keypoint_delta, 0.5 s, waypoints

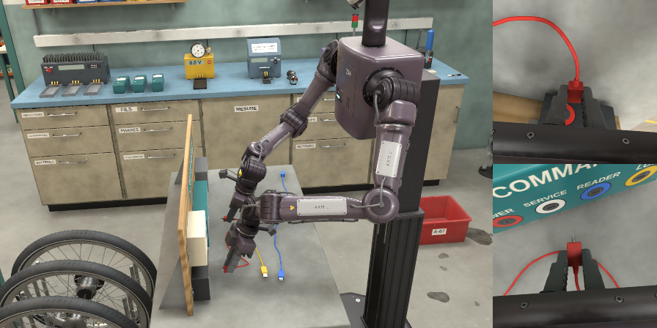R -85 901 1332, -42 90 7, 16 0 99, 17. L -79 920 1094, -41 91 -12, 30 0 -95, 17. Base. Camera 974, -1 46 89, 100 3 0

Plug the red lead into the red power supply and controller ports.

R484497442507500492493500459 L490500486485499539504499508 B500500500
